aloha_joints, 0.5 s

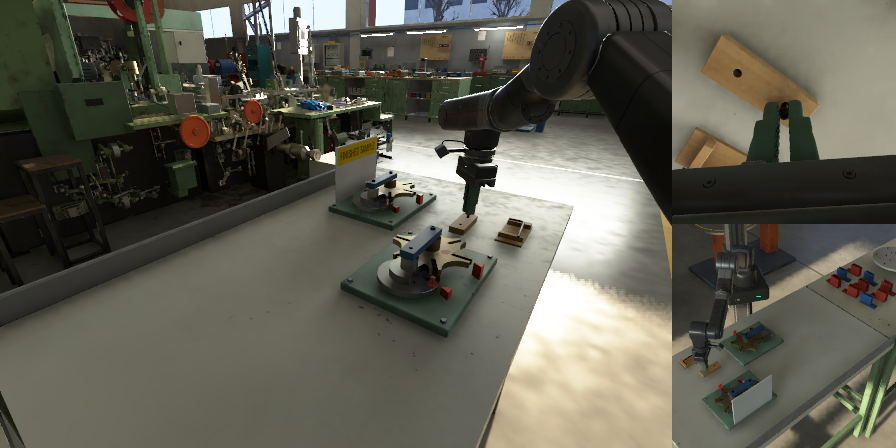R joints 22 71 30 0 79 91, 721 -333 41, 0 0 -100, 92 -39 0, 8. Torso joints 476. Base. Camera 171 309 376, 81 -40 -43, -45 -89 -1
[0.379, 1.243, 0.515, 0.002, 1.382, 1.591, 0.07, 0.476, 0.000, 0.000, 0.000]

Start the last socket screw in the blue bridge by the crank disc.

[0.376, 1.200, 0.517, -0.003, 1.407, 1.585, 0.00, 0.476, 0.000, 0.000, 0.000]
